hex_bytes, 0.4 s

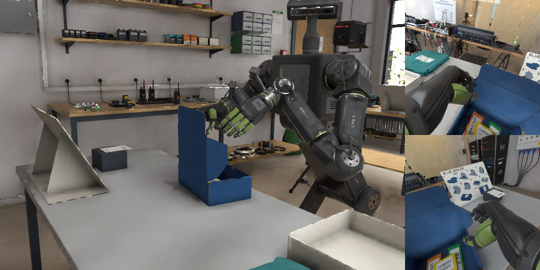R -9 231 1250, -28 69 -67, -95 -11 29, 51, tips 15 15 125, 21 83 124, 4 79 126, -13 79 122, -28 80 109. L 73 182 1041, -71 68 18, 33 10 94, 7, tips 15 -39 125, 21 -66 126, 4 -55 126, -12 -56 121, -28 -55 110. Base. Camera 1202, 0 20 98, 100 -1 0

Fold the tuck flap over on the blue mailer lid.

7B18BC6F68F365350F7918008008007FD7E1803800800800800800800800800800AF77EF74F7C9641A85FE680F7567B77FC8787E480082F7DF8008108008057F3801800800800
